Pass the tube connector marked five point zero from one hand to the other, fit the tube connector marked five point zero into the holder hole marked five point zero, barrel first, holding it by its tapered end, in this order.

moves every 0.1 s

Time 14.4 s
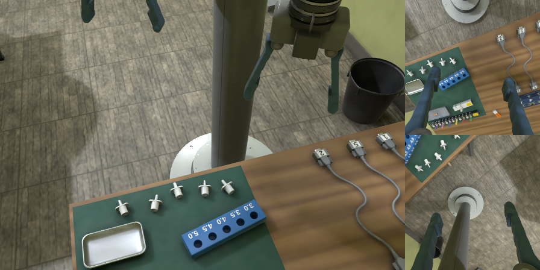C552 R462601394500600500403500524124e393549439 L536613354500600500597500476124e618554363

L500500500500500500460
L496504499500499500460
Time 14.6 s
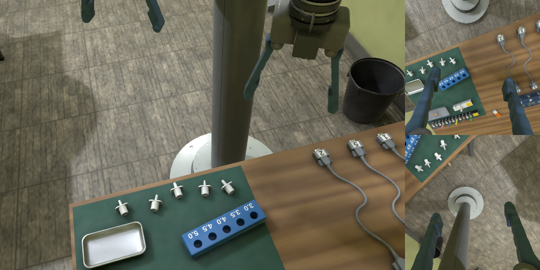C552 R462601394500600500403500524124e393549439 L536613354500600500597500476124e618554363

L490511498500496500460
L480521496500492501500
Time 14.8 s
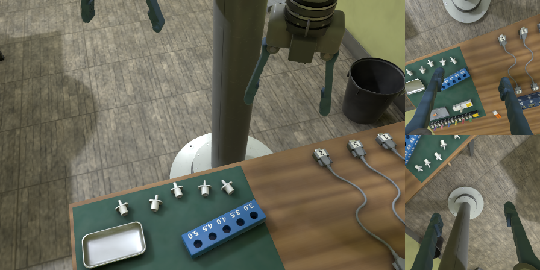C552 R462601394500600500403500524124e393549439 L534615353500600500598500479098e617555363

L470531494500489501460
L463539494500487502460
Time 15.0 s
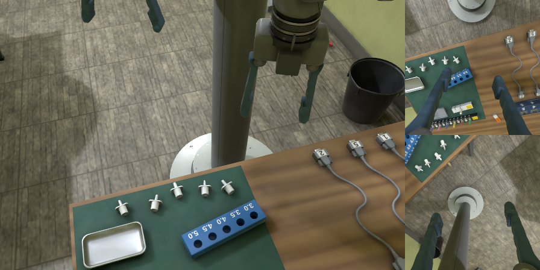C552 R462601394500600500403500524124e393549439 L530619352500600500599500484084e613558360

L458544492499485502460
L455547492499483503460
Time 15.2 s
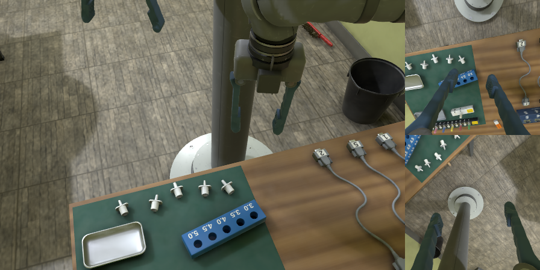C552 R462601394500600500403500524124e393549439 L521628351499600500600501495044e607562357

L454548491499483503480
L453549492499483503500
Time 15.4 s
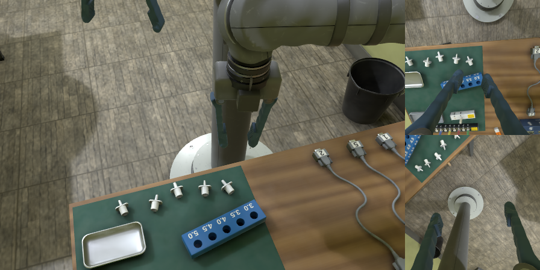C552 R462601394500600500403500524124e393549439 L513637349498600500600503505038e600567355

L453549492499483503500
L453549492499483503500
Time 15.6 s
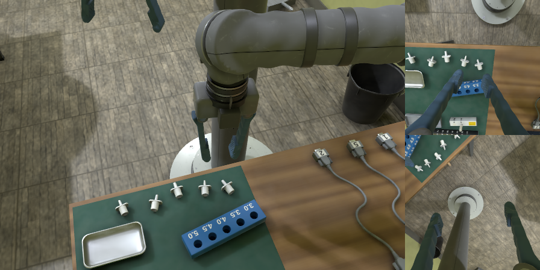C552 R462601394500600500403500524124e393549439 L505645348497600499599504516038e592573353

L454548491499483503500
L457546491499484502500
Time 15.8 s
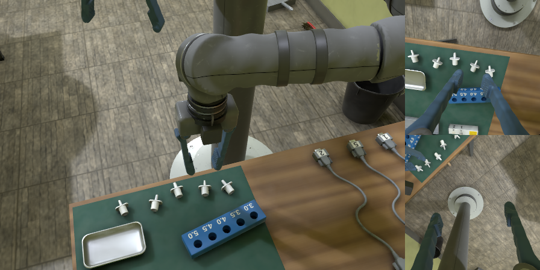C552 R462601394500600500403500524124e393549439 L497654347496600499597505526038e584579353

L461542492499485502500
L468534494499488502500e471528504
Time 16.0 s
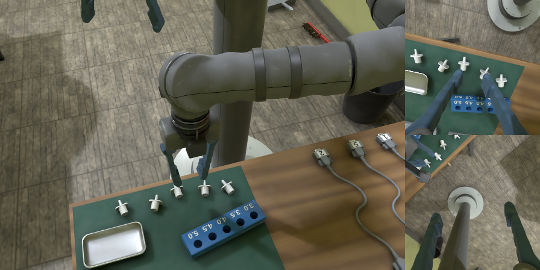C552 R462601394500600500403500524124e393549439 L490661346495600499594505534038e577584353

L476525496499491502500
L485515497499494502500
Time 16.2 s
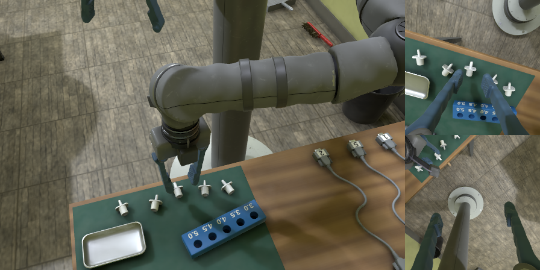C552 R462601394500600500403500524124e393549439 L486665345495600498592506539038e573588354

hold
hold
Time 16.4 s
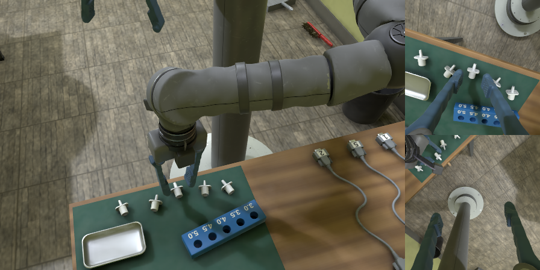C552 R462601394500600500403500524124e393549439 L485666345494600498591507540038e571590354

hold
L500501500
L500509499
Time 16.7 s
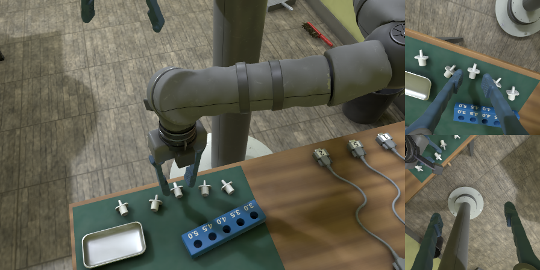C552 R462601394500600500403500524124e393549439 L485666345494600497591507540038e571590354

L500517499
L500522500
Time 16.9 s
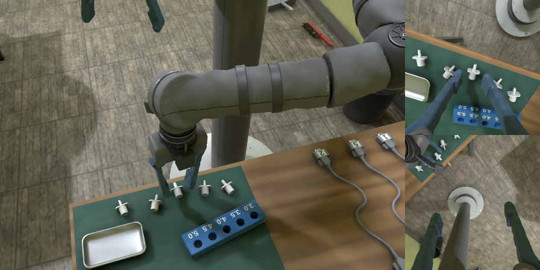C552 R462601394500600500403500524124e393549439 L485669344494600497591507540038e571591355

L500520500
L500513500
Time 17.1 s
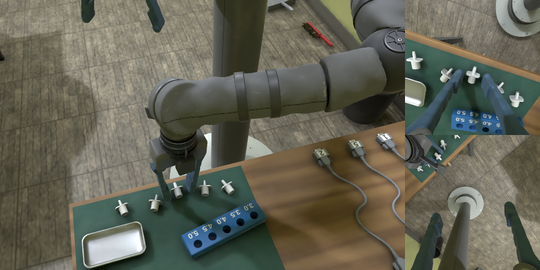C552 R462601394500600500403500524124e393549439 L485673345494600498591507540038e571593355

hold
hold
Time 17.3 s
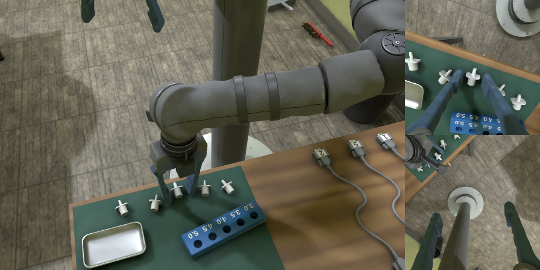C552 R462601394500600500403500524124e393549439 L485674345494600497591507540038e571594355

L500501500500500500487
hold
hold
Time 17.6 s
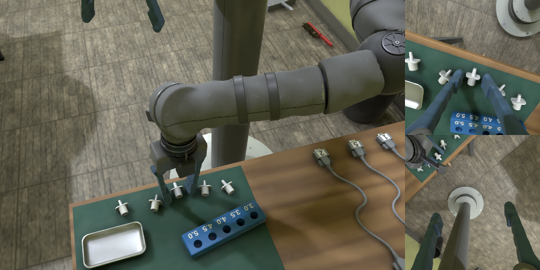C552 R462601394500600500403500524124e393549439 L485674345494600497591507540038e571594355

hold
hold
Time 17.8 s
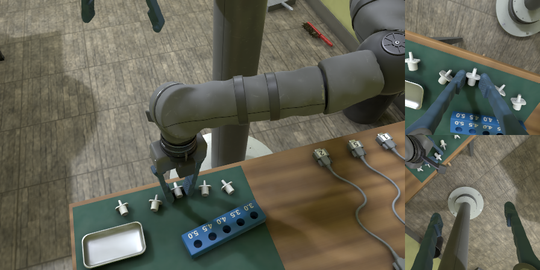C552 R462601394500600500403500524124e393549439 L485674345494600497591507540028e571594355

hold
hold
L500501500500500500497
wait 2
R502503495499501499460 L500492500
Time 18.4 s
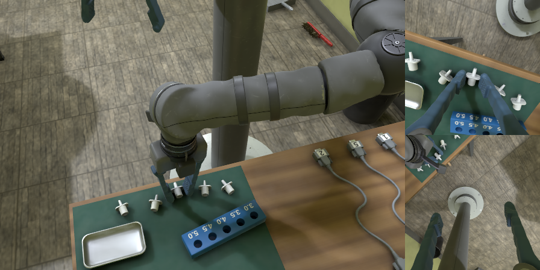C552 R462601394500600500403500524124e393549439 L485674345494600498591507540027e571594355

R505507490497503499460 L501483500
R508512483495505498460 L501476498503499503500
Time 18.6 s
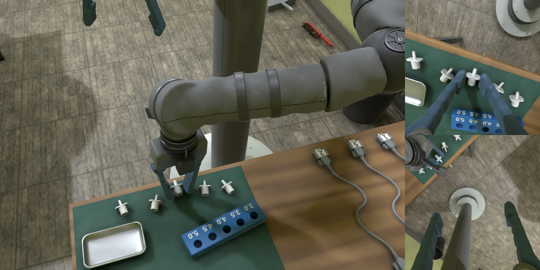C552 R463602392501600498404501526124e393550438 L485671345493600498591507540027e571593355

R511516477493506497500 L501476497508497506500
R513520470491508496500 L501482495512494509500
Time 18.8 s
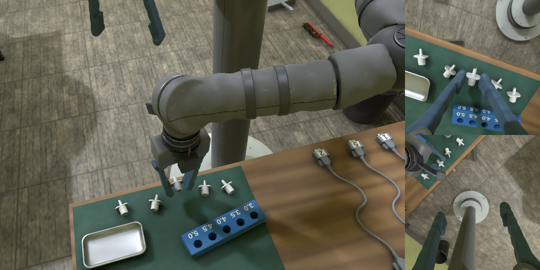C552 R465605388502600494405504530095e394552436 L485667344489599502590508543027e573591355

R516523465489509495460 L501489494515493510500
R517525462488510494460 L501493493516493512500
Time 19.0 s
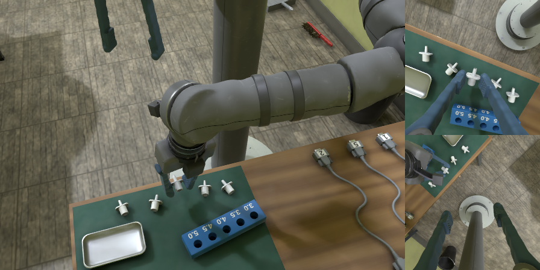C552 R467608383504599489406507534084e394556434 L485665343485598509588509546027e576592355

R518526461488511494460 L502495492517492512500
R518527461488511494460 L502495492517492513500
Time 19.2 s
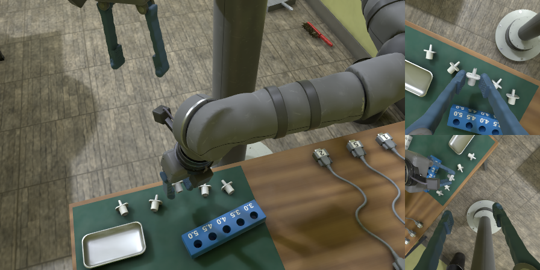C552 R471614374507598480410514540070e395560432 L486664342476595520584511553027e580595355

R518527460488511494460 L502495492517492513500
R518526460487511494460 L501495492517492513500
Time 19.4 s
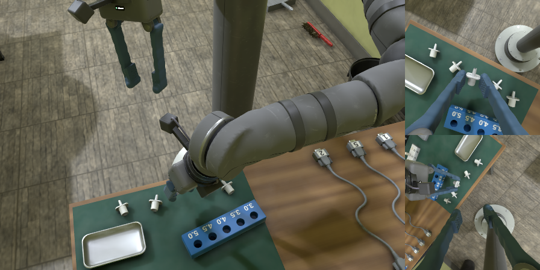C552 R474619367508596473413520545044e397565429 L486663340467590528581511558027e582598356

R518526460487511495472 L501495492517492513500
R518526461487511495500e513532487 L501495493517492513500
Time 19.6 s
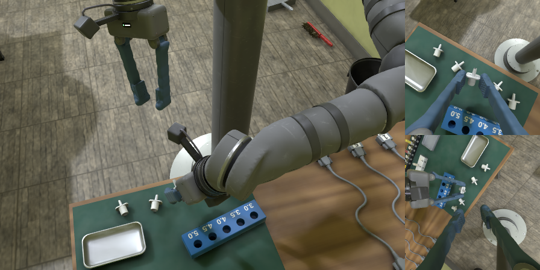C552 R477623360509594466417526549020e399570427 L486662339459584536577511563027e584600357

R518526461488511495500 L501495493517492513500
R516527461488511494500 L502495492516492512500
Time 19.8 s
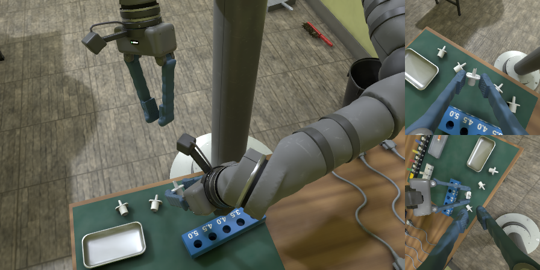C552 R480628354509591459421532553016e402575424 L486661338451577542573510567027e585603358

R515528462489510495500 L502495492516493512500
R513530466491507496500 L502494491516493512500
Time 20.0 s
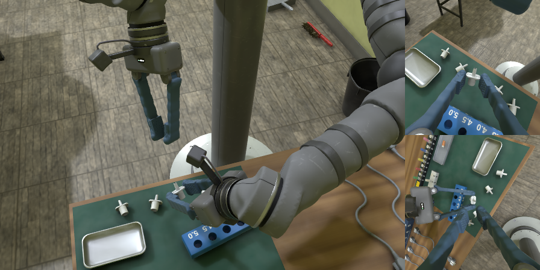C552 R482633347509588453425537555016e404581422 L487660336444569547570508571027e586606359

R510531471493505498500 L501494492517492513500
R506529477 L501495493516493512500
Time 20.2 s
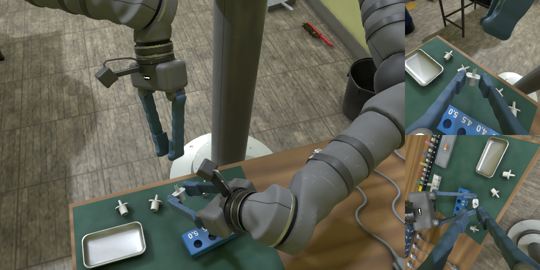C552 R484638342509586450427540556016e407585420 L487659335437559551566505575027e586608360

R504527482 L501495494513494510500
R502520487 L500496495510495507500
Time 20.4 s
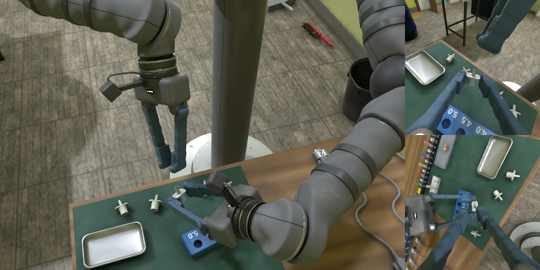C552 R484643339509586449428540556016e409588419 L487658334433551553563503578027e585610361

R502515491 L500497496507496505500
R501508495
